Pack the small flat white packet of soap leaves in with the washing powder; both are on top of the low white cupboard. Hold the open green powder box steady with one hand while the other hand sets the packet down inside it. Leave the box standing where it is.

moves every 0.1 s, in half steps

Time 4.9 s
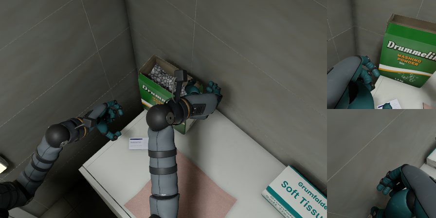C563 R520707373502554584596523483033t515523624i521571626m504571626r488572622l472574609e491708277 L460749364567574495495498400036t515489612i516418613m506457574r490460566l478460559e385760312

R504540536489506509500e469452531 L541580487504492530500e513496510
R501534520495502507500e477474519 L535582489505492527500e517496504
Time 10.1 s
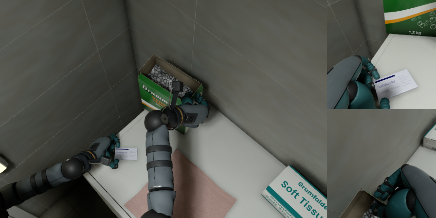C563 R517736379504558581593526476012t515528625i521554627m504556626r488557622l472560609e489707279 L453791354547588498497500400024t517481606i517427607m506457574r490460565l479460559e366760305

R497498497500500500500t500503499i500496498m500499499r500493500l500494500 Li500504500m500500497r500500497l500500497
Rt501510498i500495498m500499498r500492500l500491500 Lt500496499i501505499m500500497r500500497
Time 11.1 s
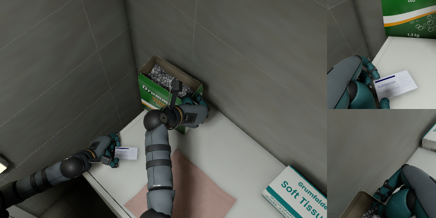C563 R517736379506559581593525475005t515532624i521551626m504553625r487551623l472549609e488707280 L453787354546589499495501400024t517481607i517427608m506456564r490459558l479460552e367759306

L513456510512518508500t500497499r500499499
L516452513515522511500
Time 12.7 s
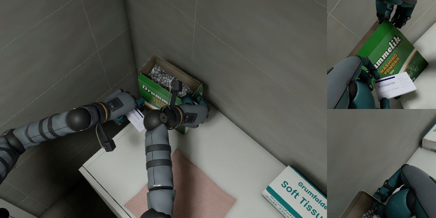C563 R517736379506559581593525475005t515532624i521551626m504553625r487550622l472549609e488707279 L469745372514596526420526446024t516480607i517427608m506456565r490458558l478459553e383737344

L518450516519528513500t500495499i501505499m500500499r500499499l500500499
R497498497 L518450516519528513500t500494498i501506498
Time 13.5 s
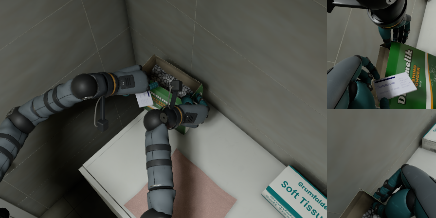C563 R517736379506559581593525475005t515532624i521551626m504553625r487550622l472549609e488707279 L477723382509588547402515491025t516480607i516427608m506455563r490457556l478459551e394719353

Rt499511497i499493497m501497498 L520454517519528513500
L521458519519528513500
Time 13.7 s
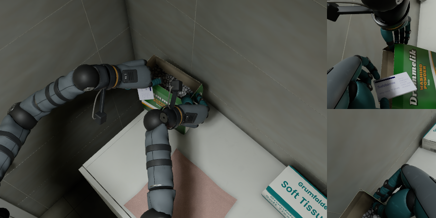C563 R517736379506559581593525475005t515532624i521551626m504553625r487550622l472549609e488707279 L479719384510586551401512500025t516480607i517427608m506455563r490457556l478459551e397715354

L523468525519528513500
L526476528519528513500
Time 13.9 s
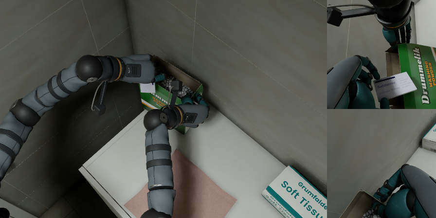C563 R517736379506559581593525475005t515532623i521551626m505553624r487550622l472549609e488707279 L482714387511582556401504514025t516480607i517427608m506455563r490457556l478459551e400711354

L530486532519526513500
L534492534519526513500
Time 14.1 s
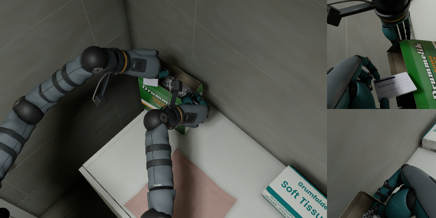C563 R517736379506559581593525475005t515532623i521551626m505553624r487550622l472549609e489707279 L486712392513579560403498524025t516480607i517427608m506455563r490457556l478459551e404707354

L535496536520528515500
L534496537520528512500
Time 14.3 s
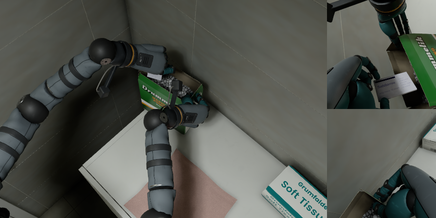C563 R517736379506559581593525475005t515532623i521551626m505553624r487550622l472549609e489707279 L489712395514576563405492531025t516480607i517427608m506455563r490457556l478459551e408703353

L530498532517524511500
L523498525515520508500
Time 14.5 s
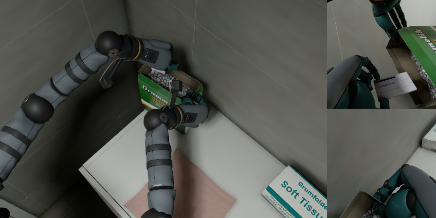C563 R517736379506559581593525475005t515532623i521551626m505553624r487550622l472549609e489707279 L493712401518572567410484541025t516480607i517427608m506455563r490457556l478459551e413699351

L517496517511516507500
L508498509507510505500
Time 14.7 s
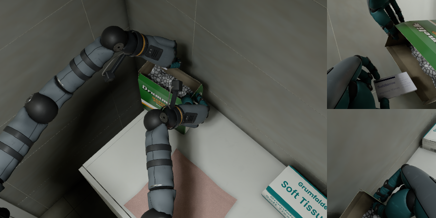C563 R517736379506559581593525475005t515532623i521551626m505553624r487550622l472549609e489707279 L496712403520570569414479546025t516480607i517427608m506455563r490457556l478459551e416696350

L501498502504504502500t500495498i500506498
Lt500497499i500503499
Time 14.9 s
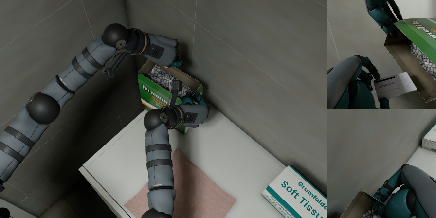C563 R517736379506559581593525475005t515532623i521551626m505553624r487550622l472549609e489707279 L496712404521569569415478547025t516480607i517427608m506455563r490457556l478459551e417695349

L498498494m500501501r500500501l500500501
Lm500501502
Rt500511497r501493496 Ll500500501
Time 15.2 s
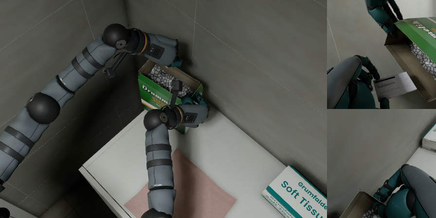C563 R517736379506559581593525475005t515532623i521551626m505553624r487550622l472549609e489707279 L496711404521569570415478547024t516480607i516426608m506456564r490457557l478459552e417695349

hold
L495500494
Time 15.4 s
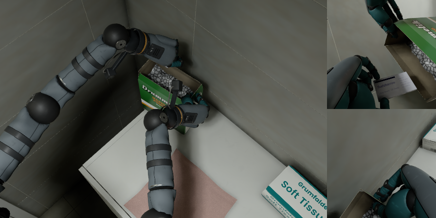C563 R517736379506559581593525475005t515532623i521551626m505553624r487550622l472549609e489707279 L496711404521569570415478547024t516480607i516426608m506456565r490457557l478459552e417695349

L494500492
hold
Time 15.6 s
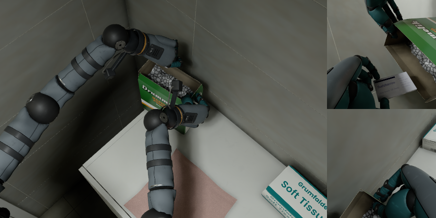C563 R517736379506559581593525475005t515532623i521551626m505553624r487550622l472549609e489707279 L496711404521569570415478547024t516480607i516426608m506456565r490457557l478459552e417695350

hold
hold
L499508493498502501500
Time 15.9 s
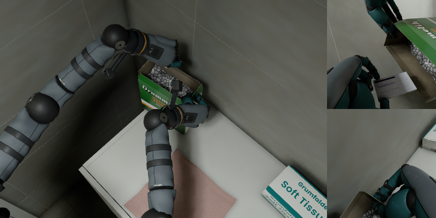C563 R517736379506559581593525475005t515532623i521551626m505553624r487550622l472549609e489707279 L496712404521569570415478547024t516480607i516426608m506456565r490457557l478459552e417695350

L501520492496502501500
L501536492493502501500
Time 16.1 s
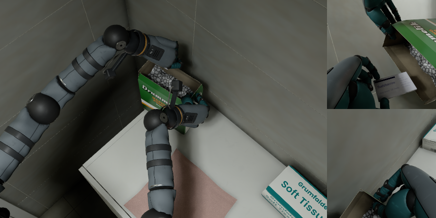C563 R517736379506559581593525475005t515532623i521551626m505553624r487550622l472549609e489707279 L496714404521570568415478548024t516480607i516426608m506456565r490457557l478459552e417696349

L501548492491504502500
L501556492491504502500
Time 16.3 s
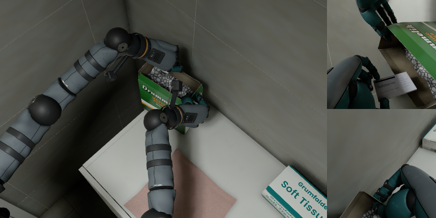C563 R517736379506559581593525475005t515532623i521551626m505553624r487550622l472549609e489707279 L497718404521572566416479550024t516480607i516426608m506456565r490457557l478459552e418698349

L499562493494502502500
L498562494
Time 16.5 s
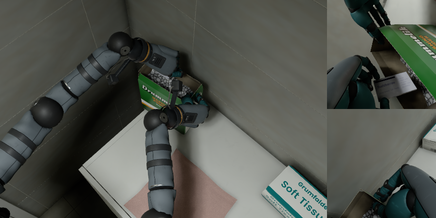C563 R517736379506559581593525475005t515532623i521551626m505553624r487550622l472549609e489707279 L497726403521574563417480552024t516480607i516426608m506456565r490457557l478459552e418701349

L496558495
L495552497500500500500
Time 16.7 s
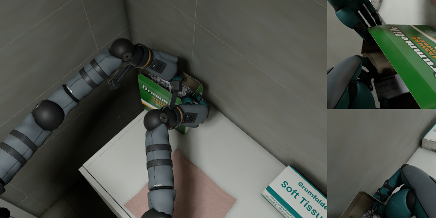C563 R517736379506559581593525475005t515532623i521551626m505553624r487550622l472549609e489707279 L497733403521574563417480552024t516480607i516426608m506456565r490457557l478459552e417705349

L497546497
L500538497
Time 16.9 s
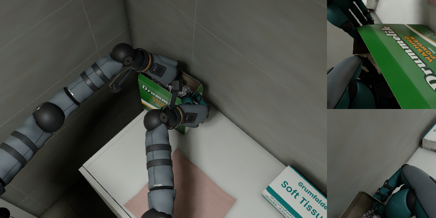C563 R517736379506559581593525475005t515532623i521551626m505553624r487550622l472549609e489707279 L497738404521575563417480552024t516480607i516426608m506456565r490457557l478459552e417707348

L499530496
L496522495
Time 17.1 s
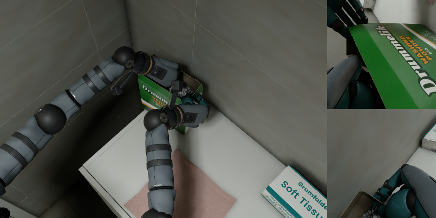C563 R517736379506559581593525475005t515532623i521551626m505553624r487550622l472549609e489707279 L498741404521575563417480552024t516480607i516426608m506456565r490457557l478459552e418709348

L496512495
L498504494
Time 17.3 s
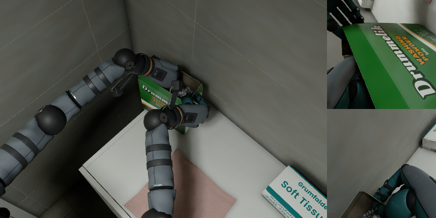C563 R517736379506559581593525475005t515532623i521551626m505553624r487550622l472549609e489707279 L498744404521575563417480552024t516480607i516426608m506456565r490457557l478459552e418709347

L498500494i501504499r500501501
Lt500496499i501505498
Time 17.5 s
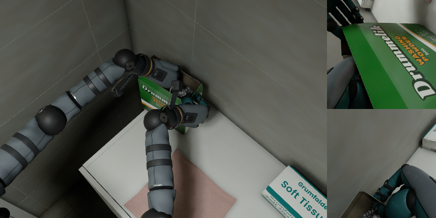C563 R517736379506559581593525475005t515532623i521551626m505553624r487550622l472549609e489707279 L498744404521574563417480552024t516480607i516426608m506456565r490457557l478459552e418709347

Lt500495499i501506498m500500499r500500499
Lt500496499i500504499
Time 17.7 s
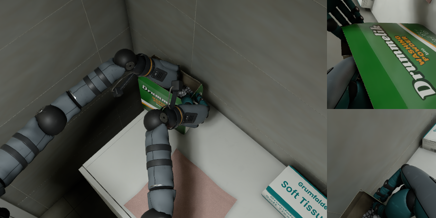C563 R517736379506559581593525475005t515532623i521551626m505553624r487550622l472549609e489707279 L498744404521574563417480552024t516480607i517426608m506456564r490458557l478459552e418709347

Lt500499500i500501500r500499500
Lt500501500i500499500m500500501r500500501
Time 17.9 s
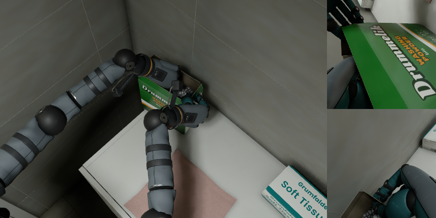C563 R517736379506559581593525475005t515532623i521551626m505553624r487550622l472549609e489707279 L498744404521574563417480552024t516480607i516426608m506456564r490457557l478459552e418709347

Lt500502500i500498500
Lt500503500i500497500
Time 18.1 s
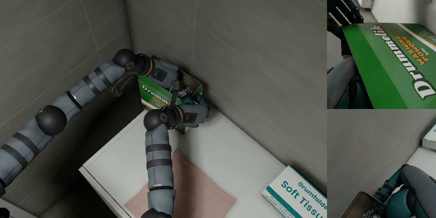C563 R517736379506559581593525475005t515532623i521551626m505553624r487550622l472549609e489707279 L498744404521574563417480552025t516481607i516426608m506456565r490458557l478459552e418709347

Lt499503500i500497500
Lt499505503i499495503m500500501r500501501l500501501
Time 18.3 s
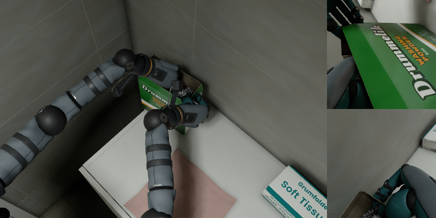C563 R517736379506559581593525475005t515532623i521551626m505553624r487550622l472549609e489707279 L498744404521574563417480552029t516483607i516424608m506456565r490458557l478459552e418709347

Lt499505504i499494505m500501505r500500504l501502503
Lm500501507r500501505l500501504
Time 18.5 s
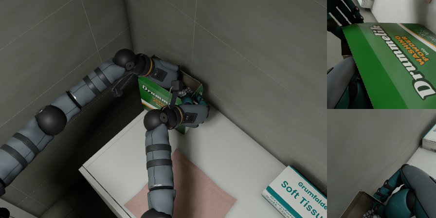C563 R517736379506559581593525475005t515532623i521551626m505553624r487550622l472549609e489707279 L498744404521574563417480552034t515487609i516419611m506456567r490459559l478460553e418709347

Lt500502503m500500506r500501505l501502505
Lm500500504r499501505l501501507
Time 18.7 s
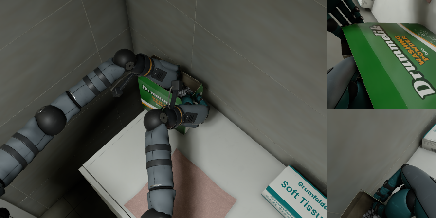C563 R517736379506559581593525475005t515532623i521551626m505553624r487550622l472549609e489707279 L497744404522574563417480552036t515488611i515418613m506457571r490459561l478460555e418709347

Lr499500506
Lr500500507l500499505
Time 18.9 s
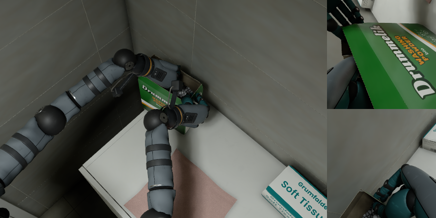C563 R517736379506559581593525475005t515532623i521551626m505553624r487550622l472549609e489707279 L497744404522574563417480552036t515489612i515417613m506457573r490460565l479462561e418709347

L498496494m500500501r500499506
L498490494l501500502
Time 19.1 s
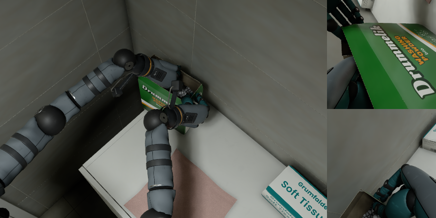C563 R517736379506559581593525475005t515532623i521551626m505553624r487550622l472549609e488707279 L497744404522574563417480552036t515489612i515417613m506457574r490461569l479461563e417710348

L498474491r500499503l501500501
Rt500508498i500496498m500498499r501495497 L495456491l500499498
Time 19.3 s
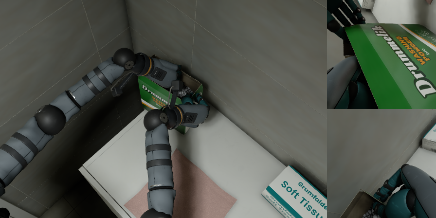C563 R517736379506559581593525475005t515532623i521551626m505553624r487550622l472549609e489707279 L498742404522574563417480552036t515489612i515417613m506457574r490460571l479461564e417709348

Rt500503500i500499500m500499500r501498499 L494438492l500499497
Rt500499500i500501500m500501500r500501500 L492426491t500502503i500498504r500500499
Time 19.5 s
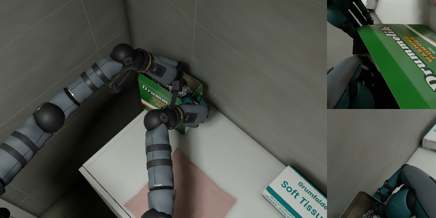C563 R517736379506559581593525475005t515531623i521551626m505553624r487550622l472549609e489707279 L497737404521574563417480552036t515489612i515417613m506457574r490460572l479460562e417706348

Ri500501500m500502500r500501500l500502500 L487418482502500499500t500506509i500492512r500500495l500501498
Rt500499499i500501500r500502500l500503500 L477420475503498497500t498508511
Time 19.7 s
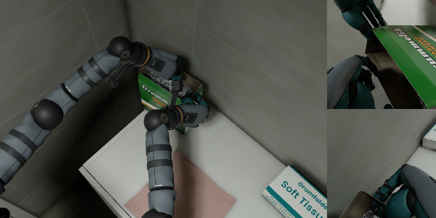C563 R517736379505559581593526475009t515529624i521552626m505554624r487552622l473550609e489707279 L496726402522574564417480552042t515491617i515413620m506457574r490460570l479460561e416703349

Rt500499500i500505501m500503500r500502500l500504500 L463428466t500506508r500500498e466490518
Rt500495500i500508500m500508500r500507500l500507500 L453436453t502503503i500499501r500500499
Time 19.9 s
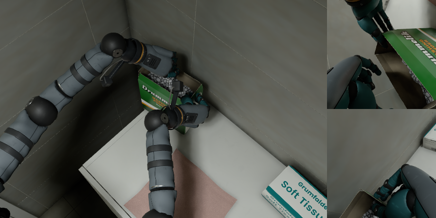C563 R517736379505558581593526476010t515529623i521553626m505556624r487553622l473552609e489707279 L493718399522573565416480551049t514497624i515409625m506457574r490460567l479461560e412702352

Rt500489501i500518499m500513501r500516500l500515500 L450446450500500500500t502501501i500499501r500500499
R500494494t500492501i500520497 L454458455t500501500
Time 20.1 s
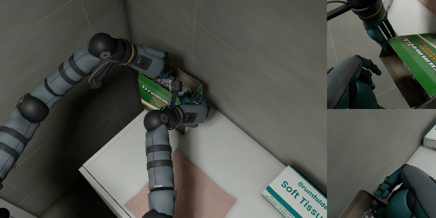C563 R516736379504558581594526476022t515524624i521560626m505563624r487560622l472559609e489707279 L487712394522573565416480551050t516498625i515408625m506457574r490460567l479461560e407703354

R503480495t500497501i500513498r501509500e500478503 L468472465
R505466493t500502500i500502500r501504500l500507500e503466503 L482484476
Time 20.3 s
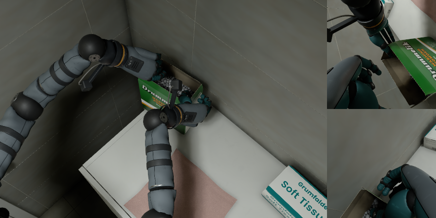C563 R516735379504558581593526476034t515520624i521571625m505568625r487568622l472566609e489705279 L484709391522573565416480551051t516498625i515408626m506457574r490460567l479461560e403703355

R504448492500500500500t500504500i500497501m499501500e501466504 L491492486
R499438490i500497501e501466502
